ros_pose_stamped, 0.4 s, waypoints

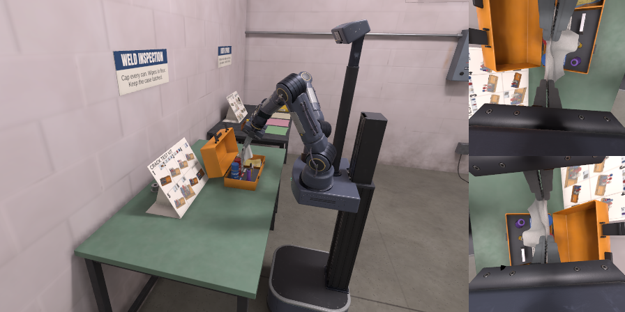R 444 -89 281, 39 38 -84, 91 1 42, 2. L 444 0 280, 42 -10 -90, -91 0 -43, 2. Base. Camera 166 1326 804, 23 -89 -40, -97 -26 2
right_pose: {position: {x: 0.4442, y: -0.0889, z: 0.2807}, orientation: {x: 0.646, y: 0.709, z: 0.282, w: 0.016}}
right_gripper: {position: 0.0024}
left_pose: {position: {x: 0.4437, y: 0.0004, z: 0.2798}, orientation: {x: -0.682, y: 0.696, z: -0.190, w: 0.117}}
left_gripper: {position: 0.0024}
base: {forward: 0.0000, left: 0.0000, turn_left: 0.000}

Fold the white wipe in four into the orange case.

right_pose: {position: {x: 0.4438, y: -0.0884, z: 0.2809}, orientation: {x: 0.646, y: 0.710, z: 0.282, w: 0.017}}
right_gripper: {position: 0.0028}
left_pose: {position: {x: 0.4433, y: 0.0012, z: 0.2800}, orientation: {x: -0.682, y: 0.696, z: -0.191, w: 0.118}}
left_gripper: {position: 0.0032}
base: {forward: 0.0157, left: -0.1158, turn_left: 0.000}
